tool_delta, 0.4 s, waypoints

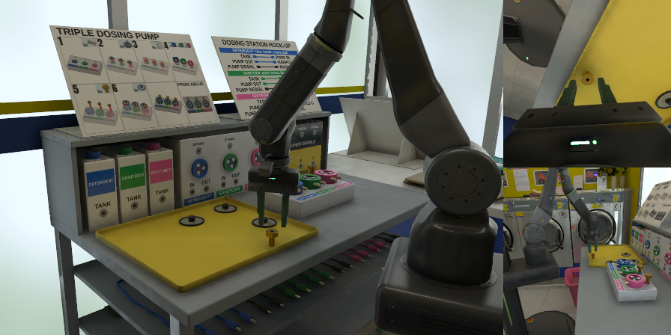R 54 351 924, 0 100 0, -98 0 19, 41. Base. Camera 418, 0 24 97, 100 -1 0

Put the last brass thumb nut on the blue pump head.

R500500524500500500500 B500500500
